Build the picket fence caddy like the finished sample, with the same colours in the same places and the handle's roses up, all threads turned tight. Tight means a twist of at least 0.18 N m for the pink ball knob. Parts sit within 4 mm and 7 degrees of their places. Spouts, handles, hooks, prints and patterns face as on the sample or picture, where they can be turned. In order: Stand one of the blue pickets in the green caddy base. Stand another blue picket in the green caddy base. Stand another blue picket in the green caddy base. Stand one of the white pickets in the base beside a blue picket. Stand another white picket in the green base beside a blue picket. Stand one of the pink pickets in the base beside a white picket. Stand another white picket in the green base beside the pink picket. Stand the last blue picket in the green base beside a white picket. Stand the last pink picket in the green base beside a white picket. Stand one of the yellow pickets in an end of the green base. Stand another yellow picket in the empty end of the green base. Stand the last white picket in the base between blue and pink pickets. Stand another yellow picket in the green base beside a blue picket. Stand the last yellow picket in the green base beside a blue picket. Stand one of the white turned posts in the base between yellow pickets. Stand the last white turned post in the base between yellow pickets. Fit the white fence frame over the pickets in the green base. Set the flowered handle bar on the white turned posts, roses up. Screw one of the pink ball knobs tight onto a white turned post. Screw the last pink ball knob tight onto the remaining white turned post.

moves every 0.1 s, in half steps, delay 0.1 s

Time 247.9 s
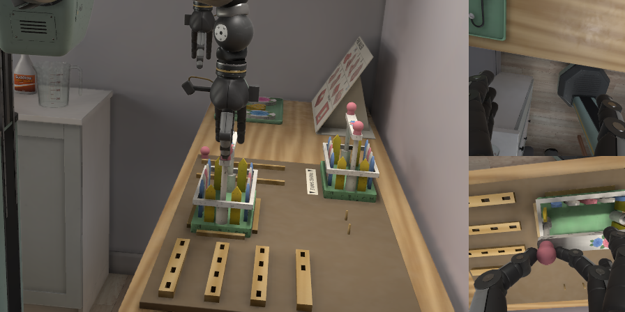C519 R502612582500600500515500599018t500481644i523577645m500517646r477578645e447519539 L481604775500600501501501400126t500576645i523426647m500426647r477426647e419517809

R497498501503566499500
R498498499502568501500
R498500499500568500500e504490505
R498498499500568500500e503480506
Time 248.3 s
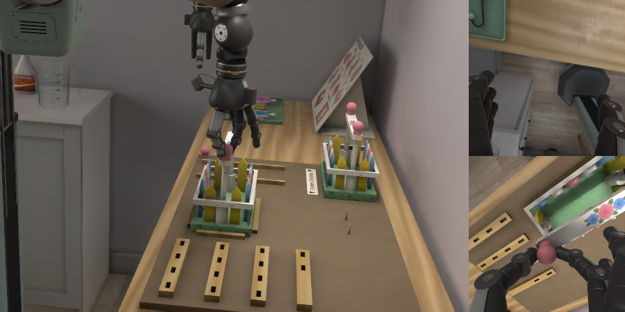C519 R502612583500600501561499579018t500481644i523577645m500517646r477578645e447520538 L481604775500600501501501400126t500576645i523426647m500426647r477426647e419518809

R498498499500568500500
R498498499500568500500
R498498499501568498500
R498498499501566498500e502502501
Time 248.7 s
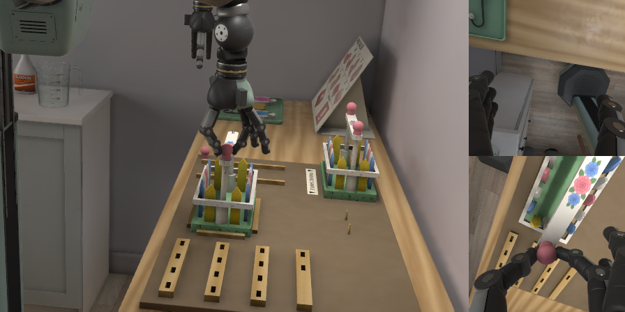C519 R502612583500600501592499540018t500481644i523577645m500517646r477578645e447519539 L481604775500600501501501400126t500576645i523426647m500426647r477426647e419517809

R498498499500568500500
R498498499500568500500
R496498498502568501500
R496498498502566501500
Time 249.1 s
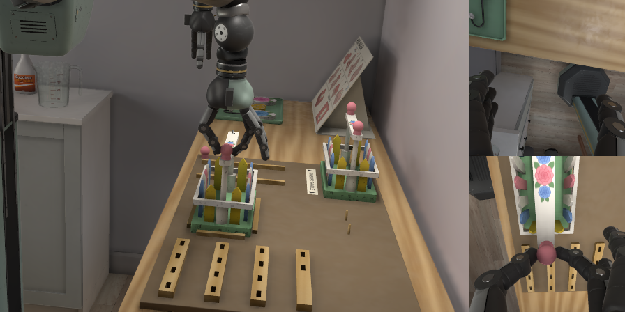C519 R502612582500600500600500491018t500481644i523577645m500517646r477578645e447520538 L481604775500600501501501400126t500576645i523426647m500426647r477426647e419517809

R496498498500562500500e502500501
R496498498500540500500
hold
hold
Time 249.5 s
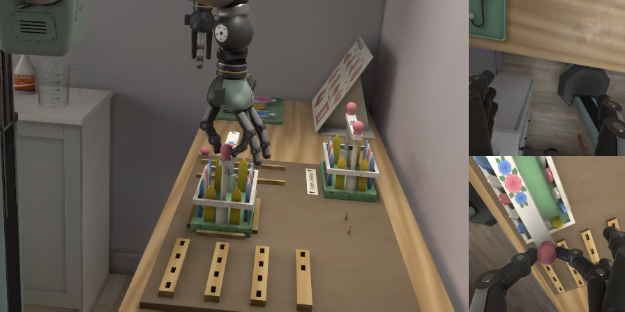C519 R502612582500600501590500456019t500481644i523577645m500517646r477578645e447520538 L481604775500600501501501400126t500576645i523426647m500426647r477426647e419518809

hold
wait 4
R498498499500498500500t500513495m500480491
R498498499500496500500t500501500m500498500
R497498501500496500500t500499500m500501500
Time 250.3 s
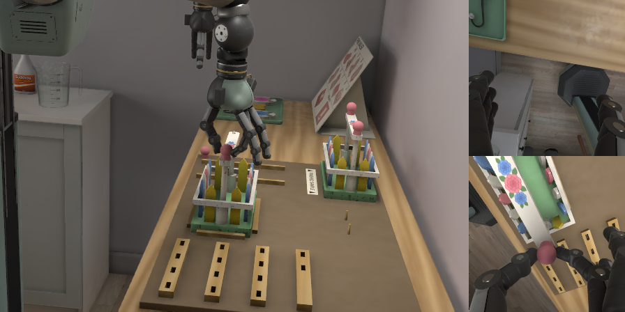C519 R502612582500600501591500458019t500481644i523577645m500517646r477578645e447521538 L481604775500600501501501400126t500576645i523426647m500426647r477426647e419518809

R497498501500496500500
R498500499500496500500t500499500
R498500499500494500500m500500499
R498500499500494500500t500495500i500502499m500504500r500502499
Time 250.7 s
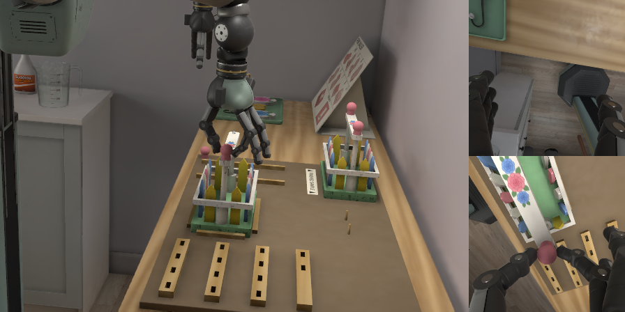C519 R502612582500600501592500461023t500479645i523577645m500519646r477578645e447520538 L481604775500600501501501400126t500576645i523426647m500426647r477426647e419518809

R497498501500490500500t500493500i500512494m500507500r500512494
R497498501501460498500i500514492r500514492
R498498499501428498500t500497500i500517490m500503500r500514492
R498498499498414499500i500515490r500513491e504490505
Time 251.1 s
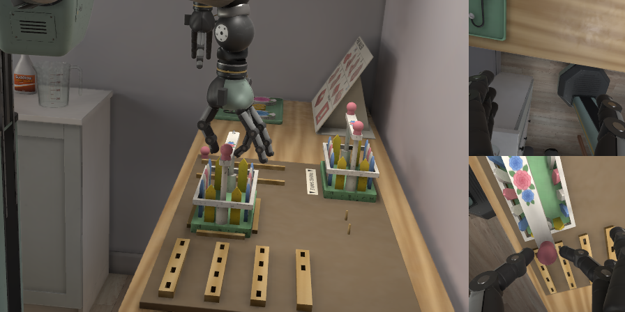C519 R502612582500600501597500474034t500473645i523586641m500525646r477586641e447521538 L481604775500600501501501400126t500576645i523426647m500426647r477426647e419518809

R497498501498414499500i500511492r500510492
R497500501500422500500r500508494
R497500501500438500500i500502498r500505496
R498498499500464500500i500503497
